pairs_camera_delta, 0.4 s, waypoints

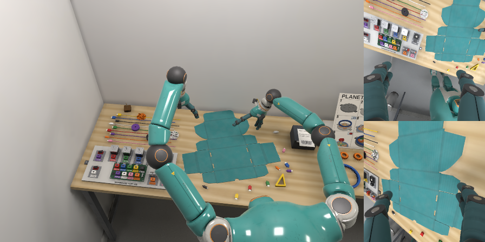R 344 22 1650, -40 60 69, 89 8 45, 126, tips 0 -75 146, 12 74 147, -12 74 147. L -10 -12 1315, 4 65 76, 99 -14 7, 126, tips 0 75 145, 12 -74 147, -12 -74 147. Base. Camera 1406, -3 -65 -76

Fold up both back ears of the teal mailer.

R: position x=+64 y=+0 z=+5 rotation rx=-3.0 ry=+17.5 rz=-8.0 thumb thumb_x=+0 thumb_y=+0 thumb_z=+0 index index_x=+0 index_y=+0 index_z=+0 middle middle_x=+0 middle_y=+0 middle_z=+0 | L: position x=+0 y=+0 z=-1
